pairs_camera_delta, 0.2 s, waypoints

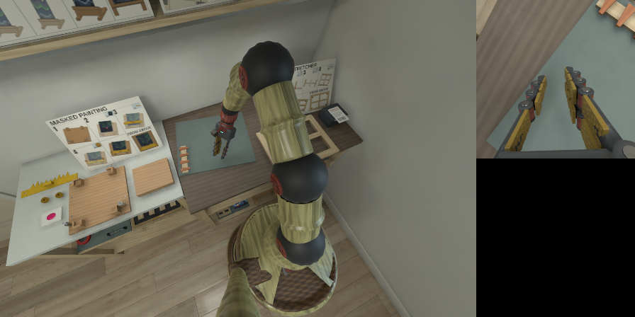R -97 -26 951, -24 73 65, -79 -53 30, 30. Base. Camera 912, 0 -47 -88

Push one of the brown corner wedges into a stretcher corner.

position x=-65 y=+19 z=-10 rotation rx=+5.5 ry=+11.5 rz=+10.9 | base forward=+0 left=+0 turn_left=+0.0
